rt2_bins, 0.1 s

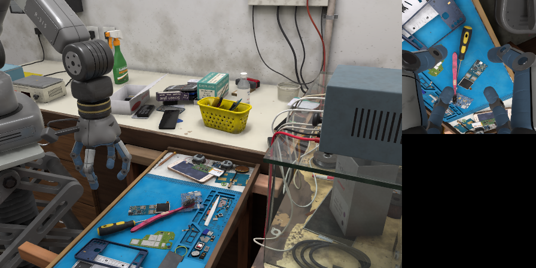R 145 -409 798, -4 1 -100, 72 69 -2, 64, tips 0 -41 123, 37 0 124, 0 37 124, -37 0 124. Camera -57 -1016 1168, 54 72 -43, 79 -61 -3

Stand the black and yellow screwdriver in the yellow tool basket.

0 128 127 117 127 129 115 151 128 126 130 138 128 131 128 138 131 118 128 131
